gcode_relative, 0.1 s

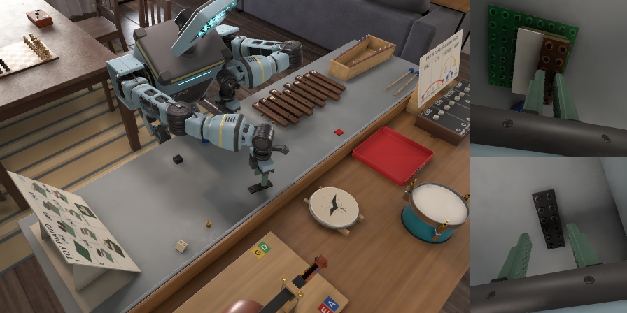R 674 -46 54, 1 0 -100, 97 -25 1, 48. L 339 55 70, 1 1 -100, 99 11 1, 12. Base. Camera 1292 -659 1039, -55 44 -71, 62 79 0

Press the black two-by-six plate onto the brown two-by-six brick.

T2 G91 G1 X-0.1 Y-0.1 Z-3.5
